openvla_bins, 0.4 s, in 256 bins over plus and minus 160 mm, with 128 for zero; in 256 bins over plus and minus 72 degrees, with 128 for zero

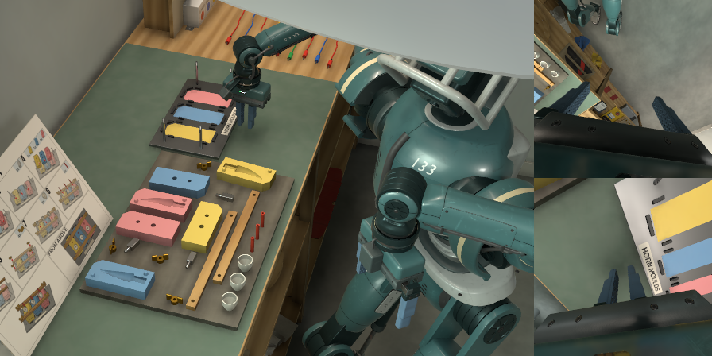R -53 -143 2106, -4 75 66, -91 -30 28, 18. L 181 179 1302, -4 75 66, 42 61 -67, 110. Base. Camera 1336, 4 -75 -66

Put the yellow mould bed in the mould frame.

128 124 121 128 126 126 134 128 128 128 128 128 128 255 128 128 128
